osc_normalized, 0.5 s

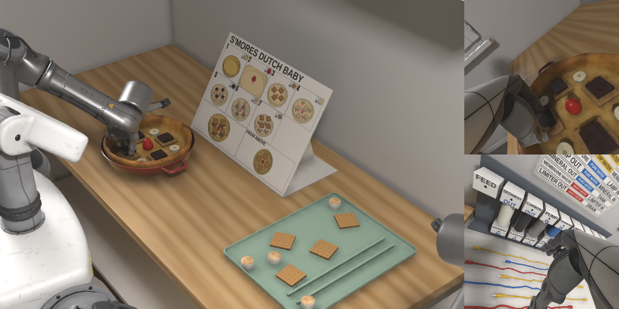R 714 -408 237, 0 0 -100, 97 -26 0, 104, tips 9 -10 133, 25 112 135, 7 113 135, -11 113 131. L 459 651 45, -1 0 -100, 12 -99 0, 17, tips 15 -26 134, 16 -73 135, 7 -47 76, -11 -44 68. Base. Camera -81 -942 1163, 39 72 -57, 87 -48 -1

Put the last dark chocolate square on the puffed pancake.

[0.000, 0.000, 0.000, 0.000, 0.000, 0.000, -1.00, 0.000, 0.000, 0.000, 0.000, 0.000, 0.000, 0.000, 0.000, 0.000, 0.000, 0.000, 0.000, -0.001, -0.003, -0.026, 0.000, 0.000, 0.000, 0.62, 0.000, 0.030, 0.005, -0.001, -0.024, 0.004, 0.000, 0.000, 0.000, 0.000, 0.000, 0.000, 0.000, 0.000, 0.000]
